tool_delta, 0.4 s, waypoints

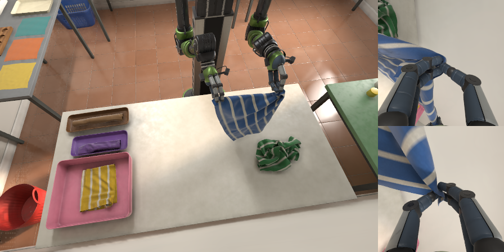R 110 594 413, 24 7 -97, 2 -100 -7, 0, tips 0 -6 145, 12 2 148, -12 3 147. L 362 592 456, 14 41 -90, 2 -91 -41, 0, tips 0 5 142, 12 -7 146, -12 -3 144. Base. Camera 1057, -1 90 44, 100 1 0

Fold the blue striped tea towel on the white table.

R499500499500500500500t500518491i500486493m500484492 L499500499500500500500t500494497i500508497m500503499 B500387500
